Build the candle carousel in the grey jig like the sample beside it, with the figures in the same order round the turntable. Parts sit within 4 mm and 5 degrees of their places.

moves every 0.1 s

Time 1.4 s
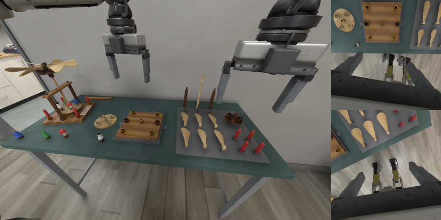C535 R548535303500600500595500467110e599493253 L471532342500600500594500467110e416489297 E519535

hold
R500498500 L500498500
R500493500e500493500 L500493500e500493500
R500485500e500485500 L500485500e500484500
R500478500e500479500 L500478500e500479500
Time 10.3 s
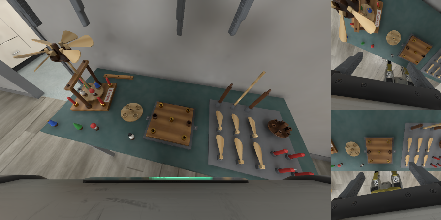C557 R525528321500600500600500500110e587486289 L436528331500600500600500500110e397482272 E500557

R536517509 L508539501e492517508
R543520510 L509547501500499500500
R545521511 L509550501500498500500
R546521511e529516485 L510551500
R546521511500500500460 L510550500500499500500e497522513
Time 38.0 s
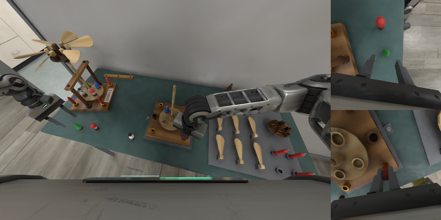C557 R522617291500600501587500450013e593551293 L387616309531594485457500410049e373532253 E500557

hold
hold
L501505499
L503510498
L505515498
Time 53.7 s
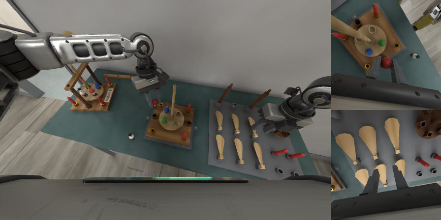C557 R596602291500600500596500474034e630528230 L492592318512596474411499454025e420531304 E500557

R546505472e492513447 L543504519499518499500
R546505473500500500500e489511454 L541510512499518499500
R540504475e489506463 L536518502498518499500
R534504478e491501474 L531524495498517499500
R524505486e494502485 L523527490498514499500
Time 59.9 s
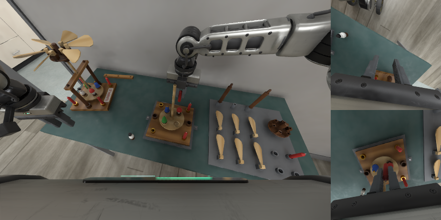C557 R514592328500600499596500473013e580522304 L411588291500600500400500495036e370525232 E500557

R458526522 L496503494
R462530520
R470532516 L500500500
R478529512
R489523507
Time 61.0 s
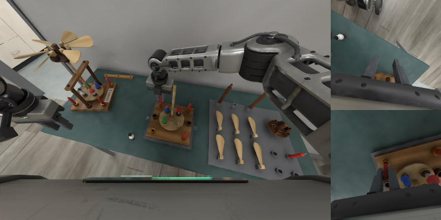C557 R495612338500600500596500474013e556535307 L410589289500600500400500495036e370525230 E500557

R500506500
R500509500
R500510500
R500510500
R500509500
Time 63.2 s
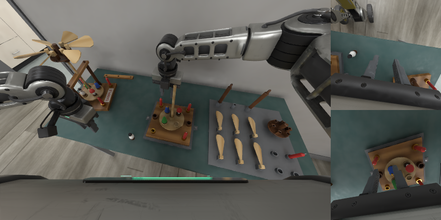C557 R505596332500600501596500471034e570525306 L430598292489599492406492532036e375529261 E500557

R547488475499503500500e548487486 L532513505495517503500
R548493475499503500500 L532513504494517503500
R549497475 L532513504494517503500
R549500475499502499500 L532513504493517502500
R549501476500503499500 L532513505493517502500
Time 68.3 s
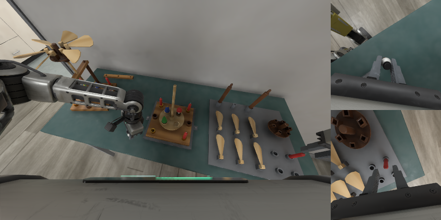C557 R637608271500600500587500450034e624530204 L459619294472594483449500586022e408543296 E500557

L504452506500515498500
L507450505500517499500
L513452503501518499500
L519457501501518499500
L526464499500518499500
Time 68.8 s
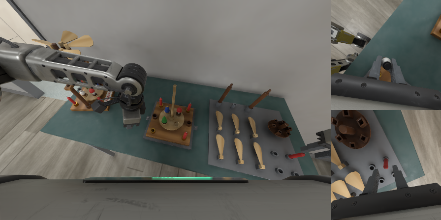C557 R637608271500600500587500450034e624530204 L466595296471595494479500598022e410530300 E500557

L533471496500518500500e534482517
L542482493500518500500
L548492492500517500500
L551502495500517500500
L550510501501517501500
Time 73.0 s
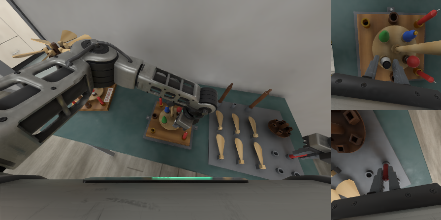C557 R637618271500600500586500449013e626530209 L513612306471594516546499589034e461537305 E500557

R489477502 L507471495
R477472505 L508460494500500499500
R467468508500500500504 L501453496499500498500
R462465510e498502496 L490452497498500497500
R459463510 L477456498498500496500
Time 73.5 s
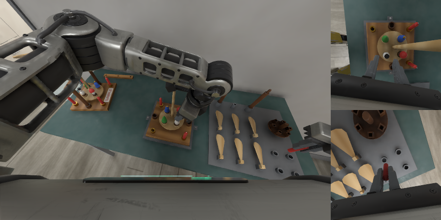C557 R622603275500600501586500449013e624529205 L513590304475596515547499588034e458527307 E500557

R459462510 L468462497498500496500
R459463509 L459472497497500496500
R459464510 L453481497497500496500
R458465510e507502525 L449490497497500496500
R457465510e508501532 L448496497497500497500
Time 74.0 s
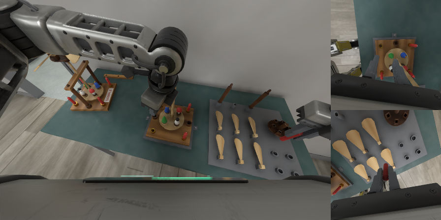C557 R600583280500600500586500449013e627529212 L489579302483598511547499588034e431520307 E500557

R456467511e509496539 L448502497498499497500
R454470510 L448505497498499497500
R452474510 L448507497498500497500
R451477510 L448508497498500498500
R449482509 L448509497498500498500
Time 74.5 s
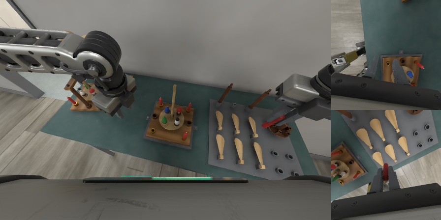C557 R575568285500600500586500449013e630524237 L461582301488599507546499589034e399522293 E500557

R446488509e488478566 L448508497498500497500
R445495508 L448508495498500497500
R445502508 L448508494498500497500
R445510508 L448508493498500497500
R446515508 L449507492498500497500
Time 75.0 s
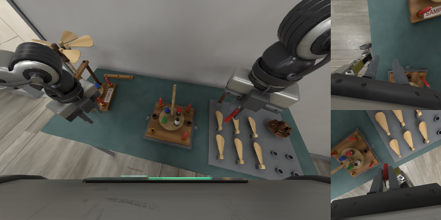C557 R546569290501600500586499449013e618515272 L434586298495600504547499588034e376525263 E500557

R448520508e455497554 L450507489498500497500
R449523508e453501548 L452506487498500497500
R451526509500499501500e452507541 L458505485498500498500
R452528509 L467504486498500498500
R453530509 L479502488
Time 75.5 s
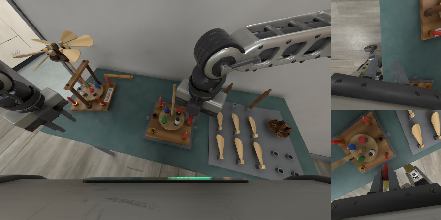C557 R519581294500600499587499450013e593516297 L412589291500600500546500589034e370526235 E500557

R454532509 L488501492
R455534510 L495501496500500500500
R456535510
R456535510
R458534509
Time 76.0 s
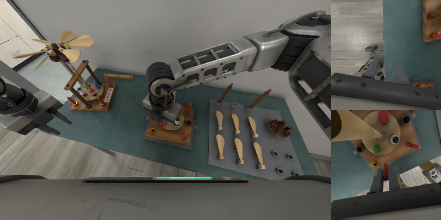C557 R495599298500600499587499450013e567527307 L410589289500600500547500588034e370525230 E500557

R465532508
R473529507
R484523506
R494516503
R499508501
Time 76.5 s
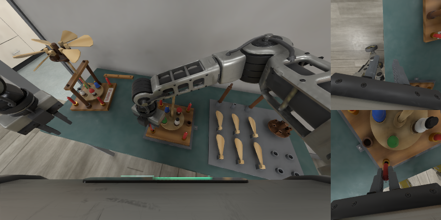C557 R485611300500600500587500450013e554536307 L410589289500600500547500588034e370525230 E500557

hold
hold
hold
R501503501500500499500
R502506501
R501509500
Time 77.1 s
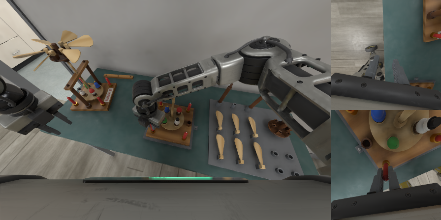C557 R486613301501600500587499450013e554537307 L410589289500600500547500588034e370525230 E500557

R501510500501500500500
R500511500
R501511500 L500500500
R500506500
hold
hold
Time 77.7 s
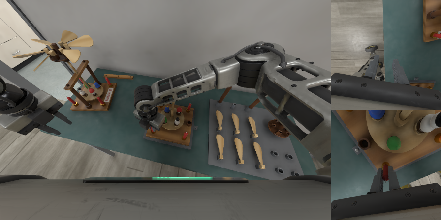C557 R486617300501600501587500450013e554539307 L410589289500600500547500588034e370525230 E500557

hold
R500501500500500500515
hold
hold
hold
R500496500
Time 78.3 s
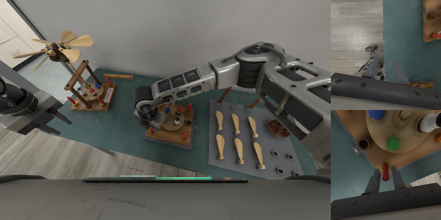C557 R486617300501600501587500450028e554539307 L410589289500600500547500588034e370525230 E500557

R500489500
R500477501
R501464501
R502454503500501500510
R504449505500502500500
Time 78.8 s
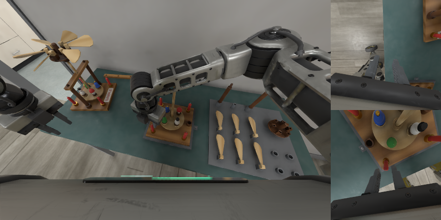C557 R486602301500600501586500450033e556531308 L410589289500600500547500588034e370525230 E500557

R507449507500503500500
R510449509499503500500e512468499
R514451511499503500500e517470498
R518453512500503500500
R524457515500504500500
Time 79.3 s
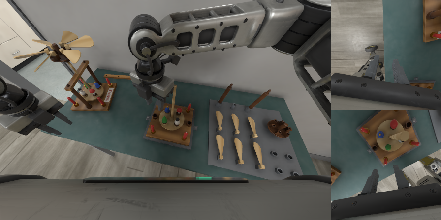C557 R492576306500600501583500445038e564517307 L410590289500600500547500588034e370525230 E500557

R531463518500504499500
R537471521500504500500
R542480522500504500500
R545490523500503500500
R546498523499503499500
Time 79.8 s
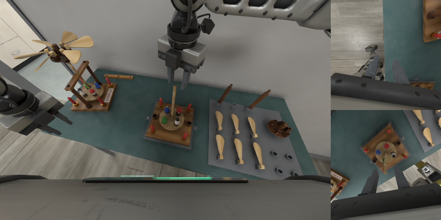C557 R512563317500600501579501439038e583512302 L410590289500600500547500588034e370525230 E500557

R547505523499503499500
R547509522500503500500
R547511521501503500500
R547513521500503500500
R547513521500503499500
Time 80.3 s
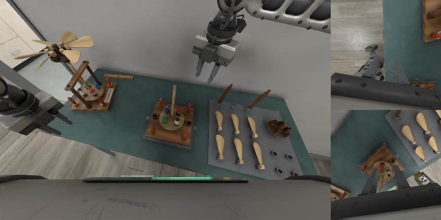C557 R537567328500600500576500435038e600517293 L410590289500600500547500588034e370525230 E500557

R547514520500503499500
R547515518500503500500
R547517517500503500500e518505483
R546518517
R545517515500502500500
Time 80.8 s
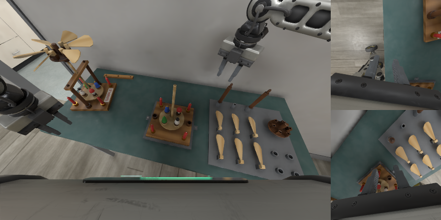C557 R563575338500600500573500431038e610520284 L410589289500600500547500589034e370525230 E500557

R539518512500503500500
R531519509
R520517506
R509513503501501500500
R502509501
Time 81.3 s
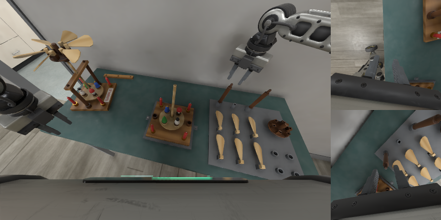C557 R577584342499600500571500429038e614524280 L410589289500600500547500588034e370525230 E500557

hold
hold
hold
hold
R500505500
R500511500
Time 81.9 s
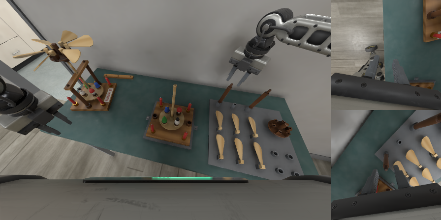C557 R577586342500600500570501429038e614525280 L410589289500600500547500588034e370525230 E500557

R500518500499500499500
R500523500
R499525500
R499523499
R499516500
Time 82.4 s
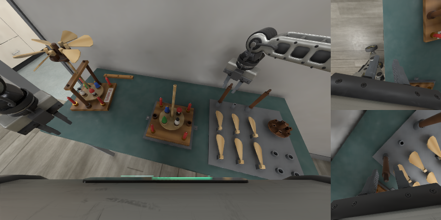C557 R577598342501600499570499429038e613529281 L410589289500600500547500588034e370525230 E500557

R500511500
hold
hold
hold
R500500500500500500462
hold
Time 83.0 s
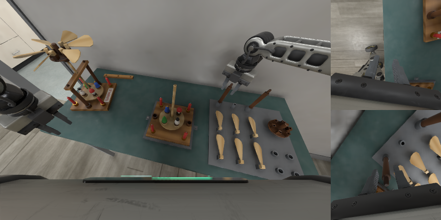C557 R576599342500600500570499429024e612530282 L410589289500600500547500588034e370525230 E500557

hold
hold
R500496500
R500489500
R500480499
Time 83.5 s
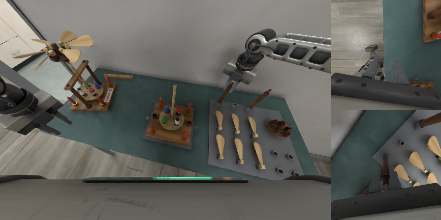C557 R576597342500600500570499429017e612529281 L410589289500600500547500588034e370525230 E500557

R498475499
R492478494
R483487488
R472494481e500493501
R462496474e498495502
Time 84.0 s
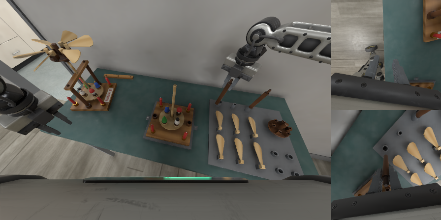C557 R568589336501600500570499429017e613526281 L410589289500600500547500588034e370525230 E500557

R456496470e496498505
R455496468e494499508
R455495468
R455495469
R457496470500500501500
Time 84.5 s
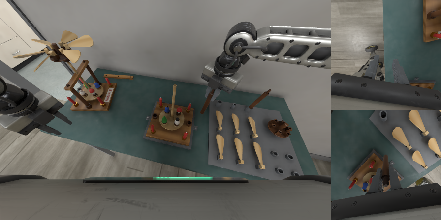C557 R544586319501600500570500429017e608525286 L410589289500600500547500588034e370525230 E500557

R460496472
R467498477
R475501483
R484505489
R493509495
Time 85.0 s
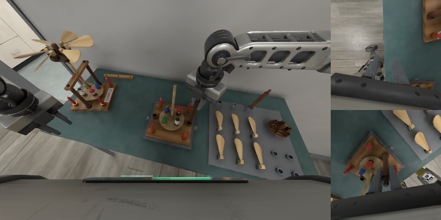C557 R530587310500600500570500429017e600526293 L410589289500600500547500588034e370525230 E500557

R498509499
hold
R500501500
hold
hold
R501504500
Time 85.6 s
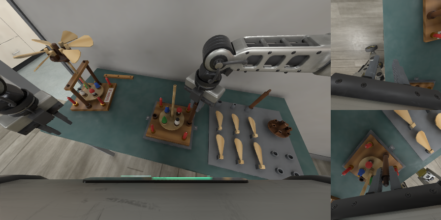C557 R530589310500600500570500429017e600527293 L410589289500600500547500588034e370525230 E500557

R501507500
R500510500
R500511500
R500512500500500500500
R500511500
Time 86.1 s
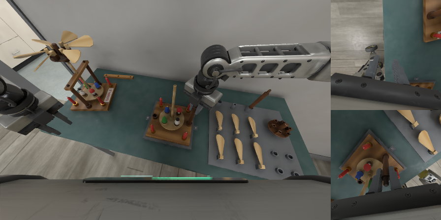C557 R530595310500600500570500429017e600530293 L410589289500600500547500588034e370525230 E500557

R500507500
hold
hold
R500502500500500500515
hold
hold
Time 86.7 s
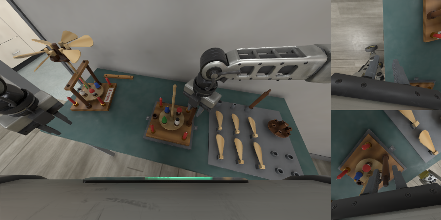C557 R530596309500600499570500429032e599530293 L410589289500600500547500588034e370525230 E500557

hold
R500495500e501495500
R500489500e501492500
R501480501e503488499
R501470500e503485499
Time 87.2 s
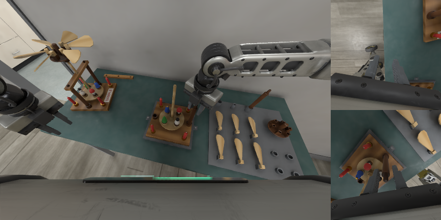C557 R530591310500600500570500429032e600528293 L410589289500600500547500588034e370525230 E500557

R503469501500500500506e504484497
R506476502
R516483504
R529487508
R540490511
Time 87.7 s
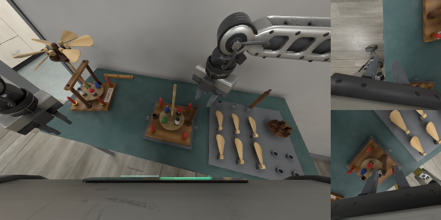C557 R537579312499600500570500429038e606522289 L410589289500600500547500588034e370525230 E500557

R547494513
R550497514
R551499514
R551501513
R551502513e516500474
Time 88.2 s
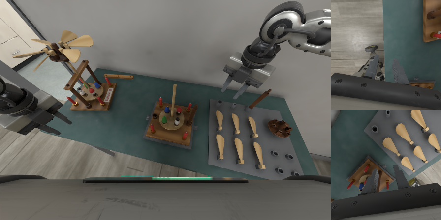C557 R563577319499600500570500429038e619523273 L410589289500600500547500588034e370525230 E500557

R551503514e512499478
R551503514
R551503514
R550503514
R550504514
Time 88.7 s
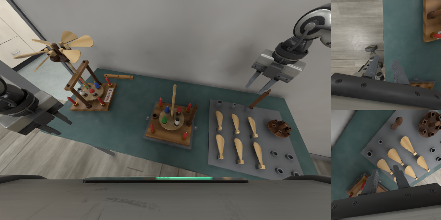C557 R590579326499600499570500429038e624524262 L410589289500600500547500588034e370525230 E500557

R550504514
R546503513
R540503511
R530504508
R520506506
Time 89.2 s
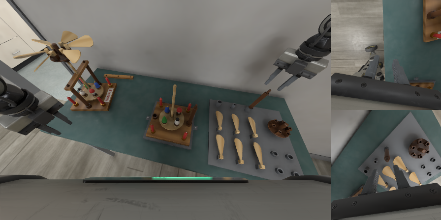C557 R613581332499600499570500429038e625525261 L410589289500600500547500588034e370525230 E500557

R511508504
R504510502
R501508500
R500504500
hold
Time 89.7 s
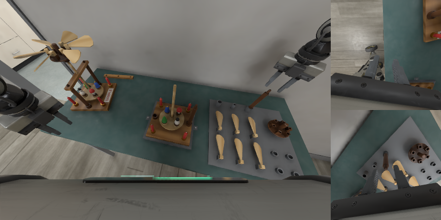C557 R616585333500600500570500429038e625526261 L410589289500600500547500588034e370525230 E500557

hold
R499505500
R499511500
R500519500
R500523500501500499500
